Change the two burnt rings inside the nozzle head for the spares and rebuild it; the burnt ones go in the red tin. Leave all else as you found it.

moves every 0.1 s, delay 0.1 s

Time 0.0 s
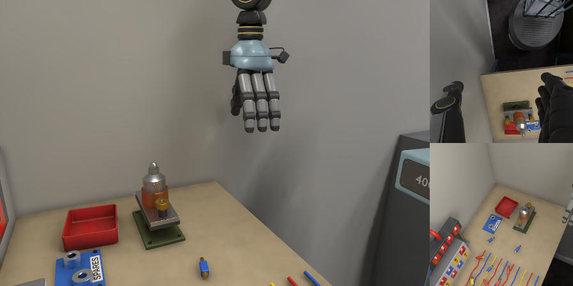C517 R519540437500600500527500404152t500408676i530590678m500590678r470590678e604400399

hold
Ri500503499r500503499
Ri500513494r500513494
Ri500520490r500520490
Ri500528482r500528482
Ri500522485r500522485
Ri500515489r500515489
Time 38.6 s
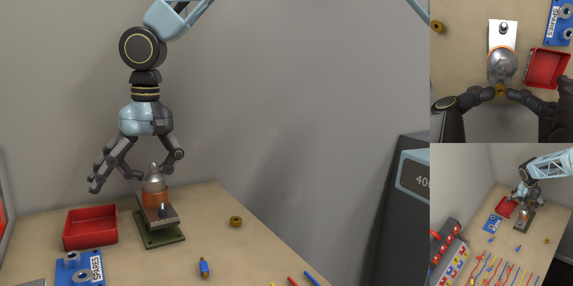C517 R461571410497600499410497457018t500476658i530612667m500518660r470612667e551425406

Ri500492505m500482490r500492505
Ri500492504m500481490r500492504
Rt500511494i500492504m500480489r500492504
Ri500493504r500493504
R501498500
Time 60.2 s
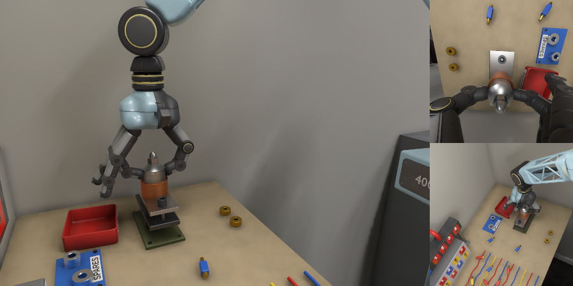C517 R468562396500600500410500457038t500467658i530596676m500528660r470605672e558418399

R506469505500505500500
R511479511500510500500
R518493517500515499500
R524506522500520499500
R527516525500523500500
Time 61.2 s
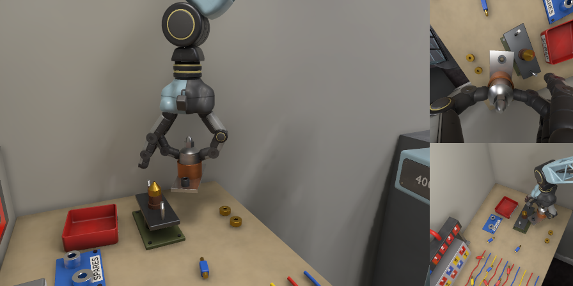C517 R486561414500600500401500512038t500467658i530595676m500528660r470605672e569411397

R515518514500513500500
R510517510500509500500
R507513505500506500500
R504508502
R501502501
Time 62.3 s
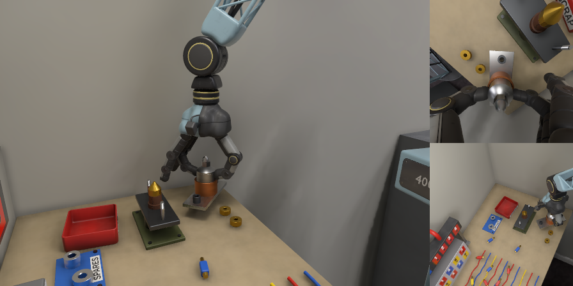C517 R494574421500600499406500534038t500467658i530595676m500528660r470605672e565415402

R500505500501500499500
R500510500
R500511499
R500508499
R500504500
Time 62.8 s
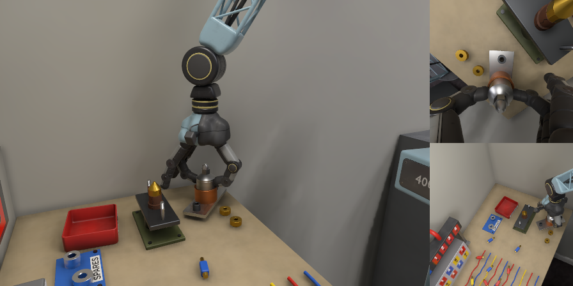C517 R494580421501600500406500534038t500467658i530595676m500528660r470605672e562417403

R500502500
R501504500t500520490m500469483
R501502500t500507497m500488496r500501500
Rt500499500m500499501
Rm500500501
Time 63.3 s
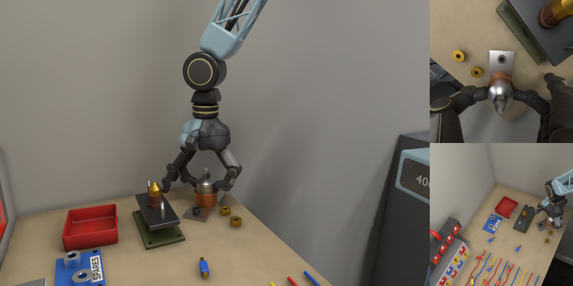C517 R494582421500600500406500534039t500466658i530595676m500528660r470605672e560418403

hold
Rt500500499m500500499
Rt500498500i500502499m500502499r500501500
Rt500496501i500511494m500505499r500507496
Ri500517490m500505499r500513491
Rt500499501i500518489m500504500r500514490
Rt500501499i500516489m500501500
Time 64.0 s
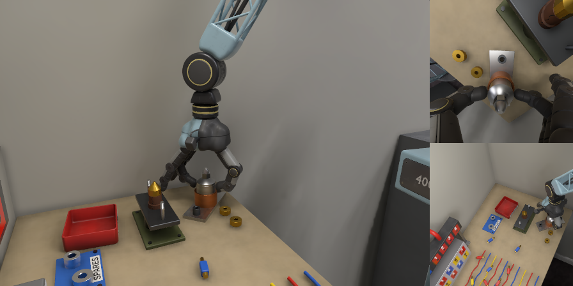C517 R494582421500600500406500534050t500461659i530607670m500534660r470613667e560418403

Rt500502499i500513490r500508493
Ri500510492r500506495
R500499500
R500492500500500501500r500502498
R500482500t500501500i500501499m500498501
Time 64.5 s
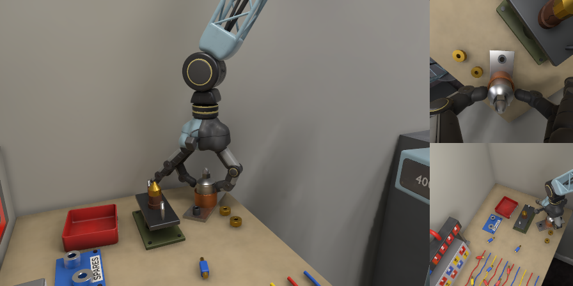C517 R494582421500600500406500534049t500463658i530624658m500535660r470625657e560418403

R499466499500499501500t500505500m500495501
R496455496499497500500m500495500
R488457490499491500500m500495500
R479468485500483500500t500503500m500496500
R469485479500475499500t500503499m500497499
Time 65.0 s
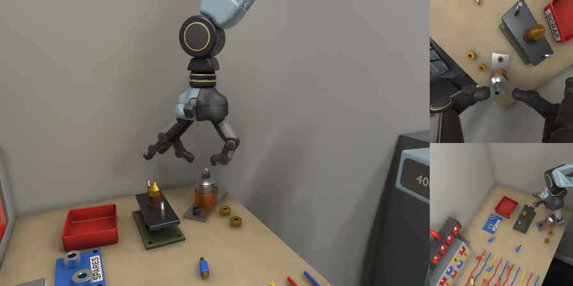C517 R491563419499600500403499525039t500467658i530624657m500530660r470621661e570411399

R463498475500470499500t500508497i500495504m500490495r500501499
R460505473500469500500t500500499i500501500m500499500r500504496
R461506473500469501500t500503499i500497502m500493498r500502498
R467510477500473501500t500498501i500503498m500504502r500505496e476518509
R474517482500479501500r500503497e477518510
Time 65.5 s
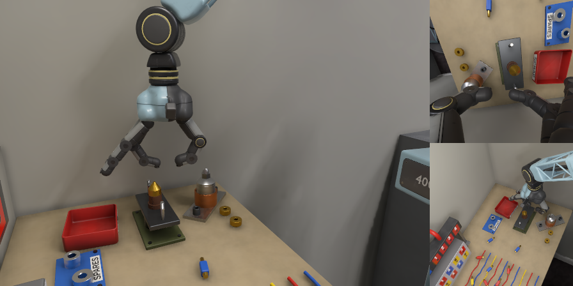C517 R472563405500600500404500472029t500471657i530622659m500523658r470619662e561416400

R484524490500488500500t500499501m500505502r500505496
R494525495r500505496
R499520499500499501500
R501513500r500503497
hold
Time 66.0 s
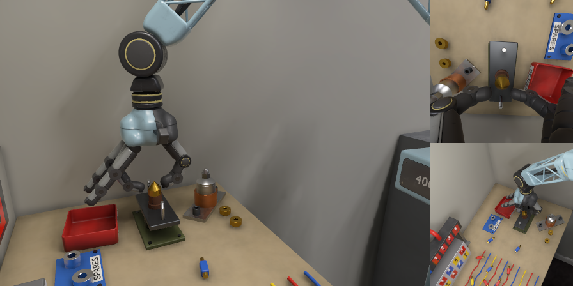C517 R466574401500600500410500457034t500470658i530624658m500527660r470624658e551424403

R500501500
hold
hold
hold
R508500505
R514500508
